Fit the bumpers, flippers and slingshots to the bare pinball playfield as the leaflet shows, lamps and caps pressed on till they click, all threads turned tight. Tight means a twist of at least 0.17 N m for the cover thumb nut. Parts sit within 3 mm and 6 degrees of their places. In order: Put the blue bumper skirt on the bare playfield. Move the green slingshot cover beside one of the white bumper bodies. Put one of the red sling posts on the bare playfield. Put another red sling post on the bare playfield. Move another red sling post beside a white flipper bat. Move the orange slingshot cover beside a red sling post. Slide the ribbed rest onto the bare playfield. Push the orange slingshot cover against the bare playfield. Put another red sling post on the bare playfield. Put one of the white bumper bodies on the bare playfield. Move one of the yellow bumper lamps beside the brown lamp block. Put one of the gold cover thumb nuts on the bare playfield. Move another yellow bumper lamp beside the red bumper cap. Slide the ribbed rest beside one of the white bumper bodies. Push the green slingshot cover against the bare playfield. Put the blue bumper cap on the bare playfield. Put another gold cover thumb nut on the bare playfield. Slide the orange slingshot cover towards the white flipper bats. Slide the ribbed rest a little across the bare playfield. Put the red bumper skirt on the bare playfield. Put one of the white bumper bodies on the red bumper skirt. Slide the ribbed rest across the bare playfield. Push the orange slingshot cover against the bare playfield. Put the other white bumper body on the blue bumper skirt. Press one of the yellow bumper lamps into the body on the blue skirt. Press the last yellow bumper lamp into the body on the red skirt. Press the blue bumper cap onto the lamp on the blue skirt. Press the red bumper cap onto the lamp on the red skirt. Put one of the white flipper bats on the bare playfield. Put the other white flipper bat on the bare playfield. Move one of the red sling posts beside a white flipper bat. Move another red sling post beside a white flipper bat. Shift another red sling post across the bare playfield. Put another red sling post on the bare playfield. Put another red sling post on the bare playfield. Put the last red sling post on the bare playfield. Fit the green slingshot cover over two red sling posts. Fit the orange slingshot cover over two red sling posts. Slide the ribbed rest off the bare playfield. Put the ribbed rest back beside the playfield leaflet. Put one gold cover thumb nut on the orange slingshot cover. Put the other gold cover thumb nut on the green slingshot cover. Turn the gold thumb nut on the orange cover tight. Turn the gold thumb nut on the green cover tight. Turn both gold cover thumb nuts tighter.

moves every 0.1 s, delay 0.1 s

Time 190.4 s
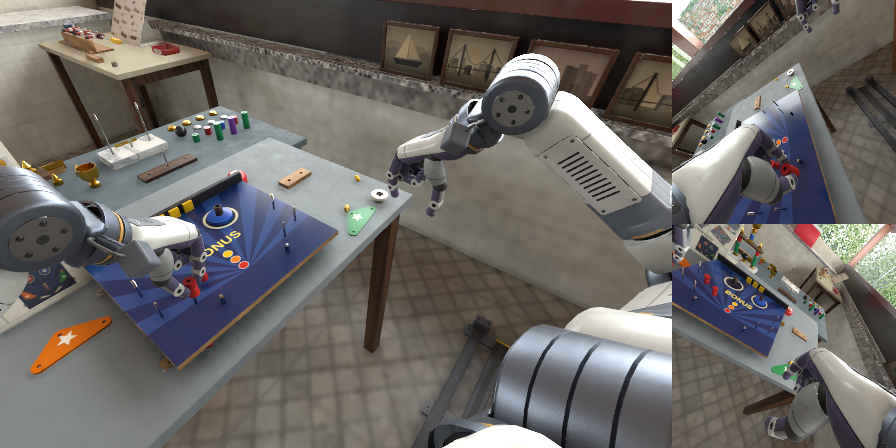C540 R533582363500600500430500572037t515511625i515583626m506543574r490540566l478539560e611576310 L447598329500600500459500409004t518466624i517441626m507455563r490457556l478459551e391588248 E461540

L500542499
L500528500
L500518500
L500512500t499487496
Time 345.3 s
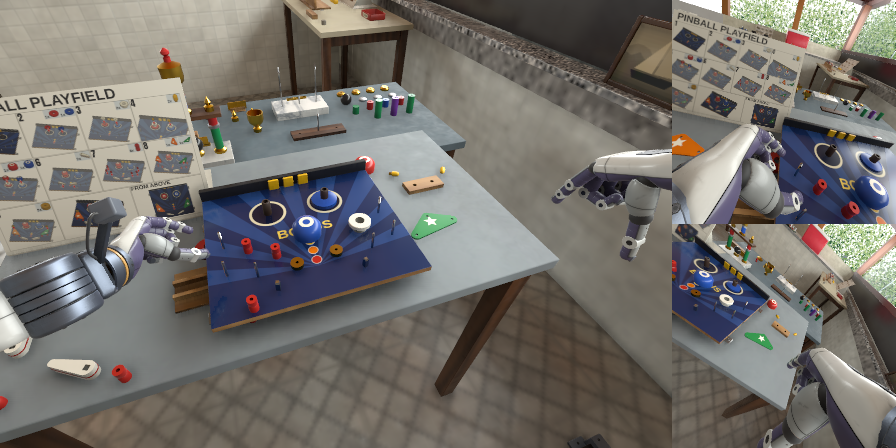C544 R591581334500600500470500595072t515488623i515606623m506543575r490540566l479539559e635575251 L439604348561563548561500421036t515488624i515419625m506457574r490460566l479461560e364572250 E487544

B505426549
B502429548
B500432546
B498437543
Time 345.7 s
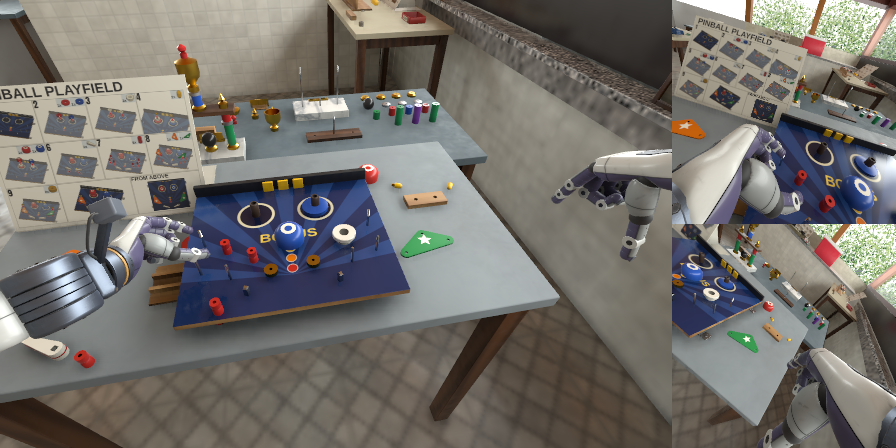C544 R591581334500600500470500595072t515488623i515606623m506543575r490540566l479539559e635575251 L439603348561563548561500421036t515488624i515419625m506457574r490460566l479461560e364572250 E487544

B496441540
B494447537
B493452533
B494459529
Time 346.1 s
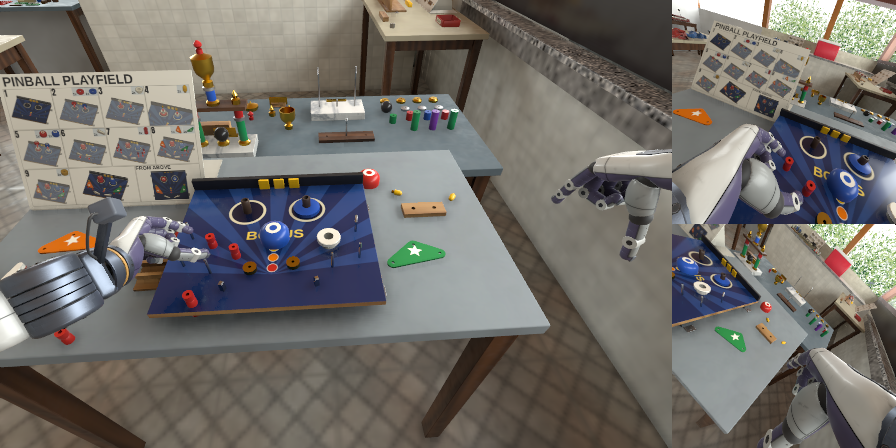C544 R591581334500600500470500595072t515488623i515606623m506543575r490540566l479539559e635575251 L439603348561563548561500421036t515488624i515419625m506457574r490460566l479461560e364572250 E487544

B494465525
B494473520
B496480515
B497487510
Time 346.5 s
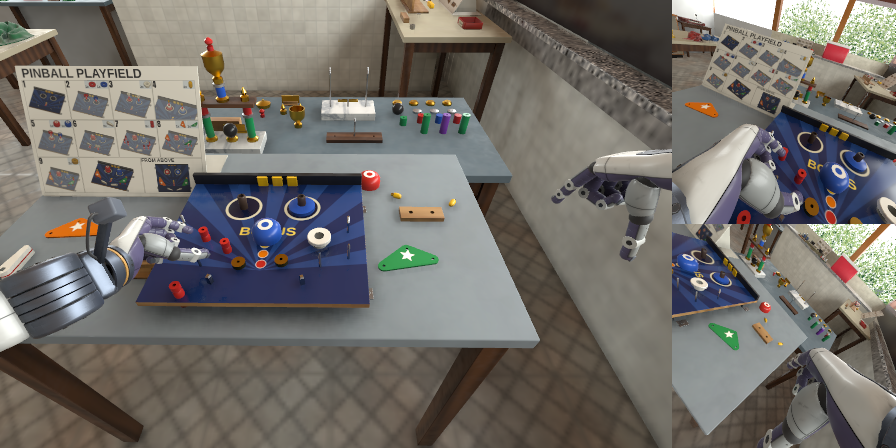C544 R591581334500600500470500595072t515488623i515606623m506543575r490540566l479539559e635576251 L439603348561563548561500421036t515488624i515419625m506457574r490460566l479461560e364572250 E487544

hold
hold
hold
hold
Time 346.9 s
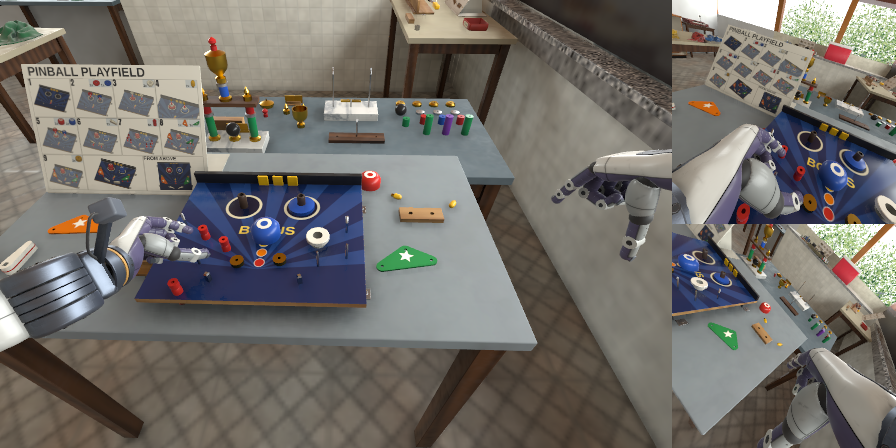C544 R591581334500600500470500595072t515488623i515606623m506543575r490540566l479539559e635576251 L440604348561563548561500421036t515488624i515419625m506457574r490460566l479461560e364572250 E487544

hold
hold
hold
L494500506500502501500t500504500i500496500
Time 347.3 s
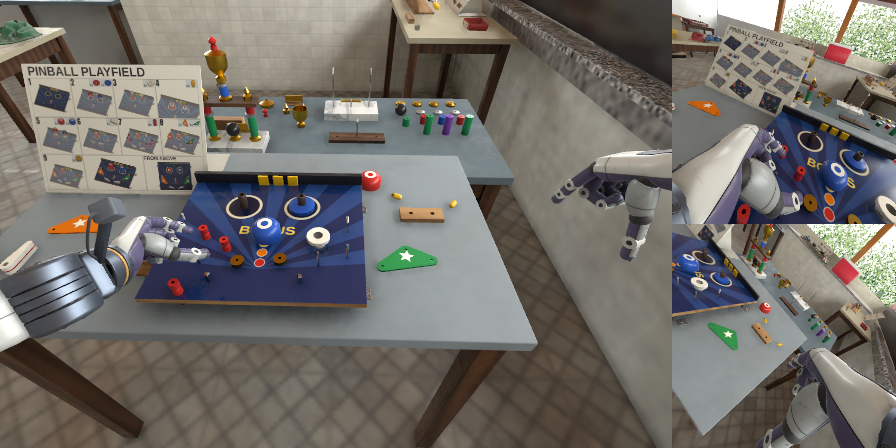C544 R591581334500600500470500595072t515488623i515606623m506543575r490540566l479539559e635576251 L439604348561563548561500421036t515488624i515419625m506457574r490460566l479461560e364572250 E487544

L488499514499505502500t500506500i500494500
L477499526497509505500
L469498535496512507500
L463498543496514508500
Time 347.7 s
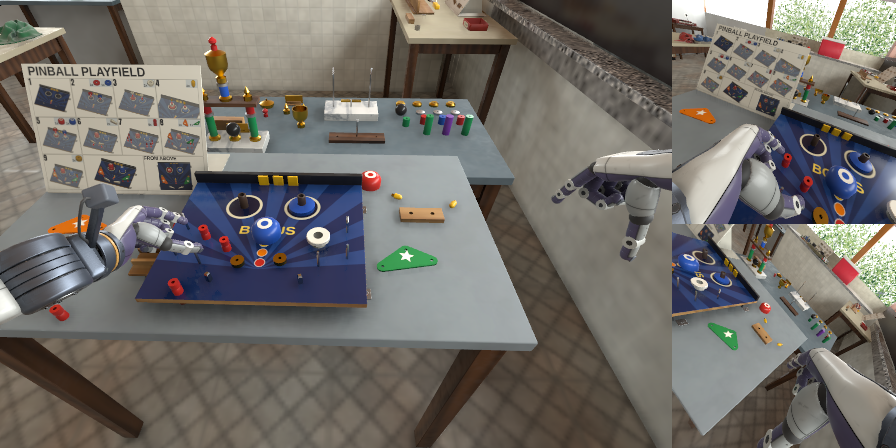C544 R591581334500600500470500595072t515488623i515606623m506543575r490540566l479539559e635576251 L432604357562568539552501415044t515494624i515413626m506457574r490460566l479461560e364568252 E487544

L461497545496515508500
L461497545496515508500
L462496544496515509500
L466502539497514508500
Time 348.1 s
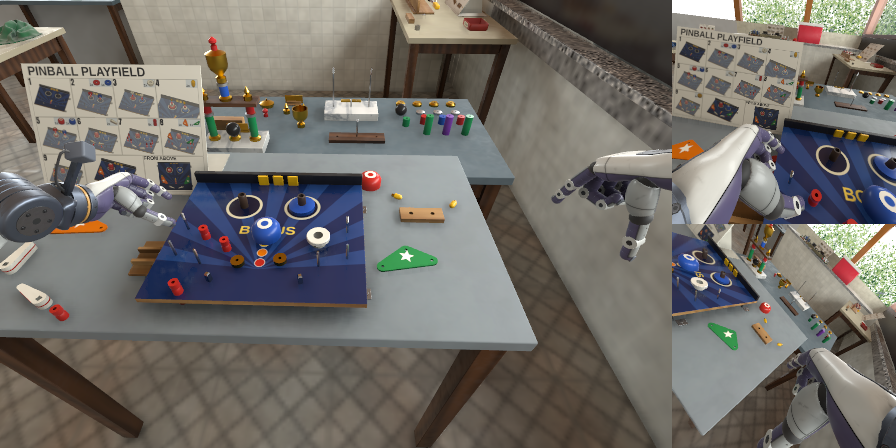C544 R591581334500600500470500595072t515488623i515606623m506543575r490540566l479539559e635576251 L416603376560577521532501405044t515494624i515413625m506457574r490460566l479461560e368561262 E487544

L472511533497514507500
L480528523498509505500e517514524
L487541515e514518517
L492541507
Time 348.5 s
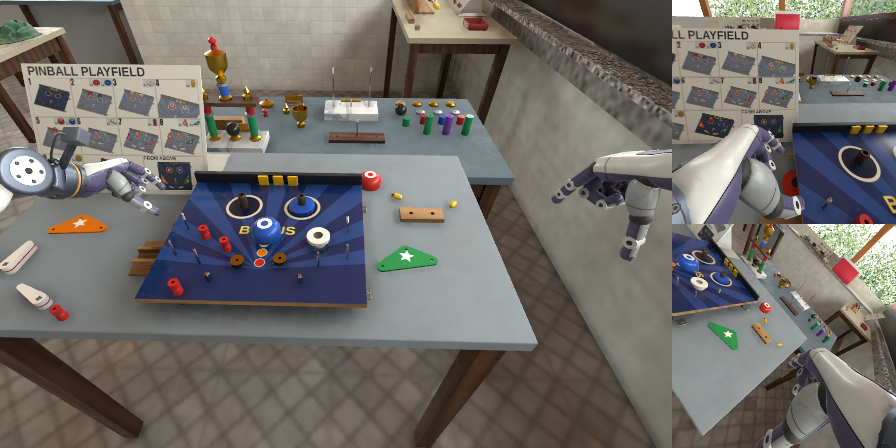C544 R591581334500600500470500595072t515488623i515606623m506543575r490540566l479539559e635575251 L408614384558581512522500402044t515494624i515413625m506457574r490460566l479461560e374566272 E487544

L496529502
L499514500
L500505500
hold
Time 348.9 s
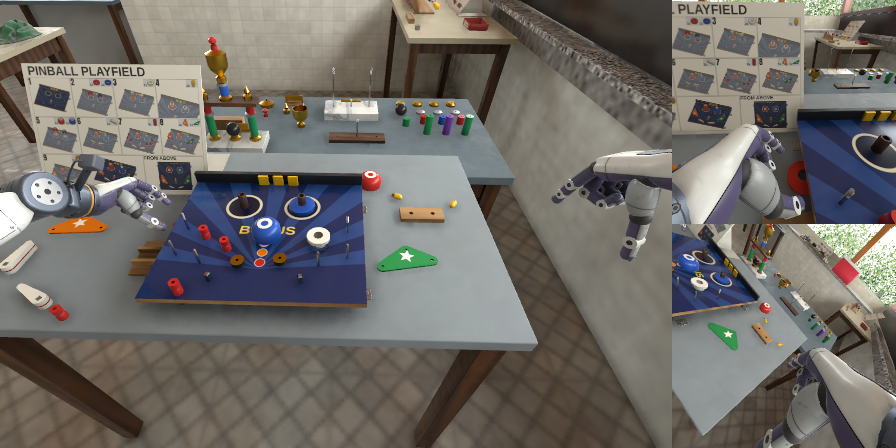C544 R591581334500600500470500595072t515488623i515606623m506543575r490540566l479539559e635576251 L408620385557581513522500402044t515494624i515413625m506457574r490460566l479461560e376570273 E487544

hold
L500500500
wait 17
L503506501
L507512502500501500500
L513520504
